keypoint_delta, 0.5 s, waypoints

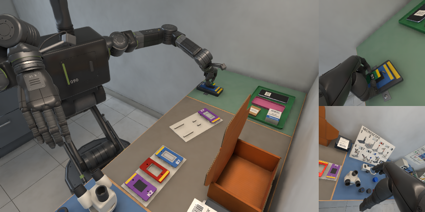R -250 334 364, 0 100 0, 51 0 -86, 96, tips 15 -12 123, 21 106 124, 4 106 125, -13 107 122, -28 104 102. L 286 613 999, 0 100 0, -61 0 -79, 11, tips 18 -29 107, 18 -65 108, 6 -45 64, -10 -41 58, -22 -41 52. Base. Camera 1438, -1 61 79, 100 2 0

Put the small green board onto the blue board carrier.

R500500499 L499512500507501508494501491t501496498i500503499m500500500r500500500l501501501 B500500500
